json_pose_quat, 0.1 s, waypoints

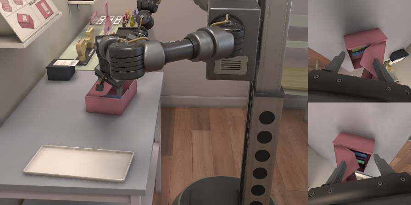R 474 -160 138, 26 52 -81, -91 -15 -39, 76. L 508 129 137, 14 -58 -80, 86 -34 39, 76. Base. Camera 149 1578 798, 11 -89 -44, -99 -12 -2
{"right": {"position": [0.474, -0.160, 0.138], "rotation": [0.301, -0.755, 0.579, 0.060], "gripper": 0.076}, "left": {"position": [0.508, 0.129, 0.137], "rotation": [0.298, 0.812, 0.493, -0.094], "gripper": 0.076}, "base": [0.000, 0.000, 0.000]}

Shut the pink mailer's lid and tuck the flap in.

{"right": {"position": [0.479, -0.161, 0.134], "rotation": [0.288, -0.742, 0.600, 0.078]}, "left": {"position": [0.508, 0.130, 0.148], "rotation": [0.296, 0.813, 0.493, -0.096], "gripper": 0.077}}
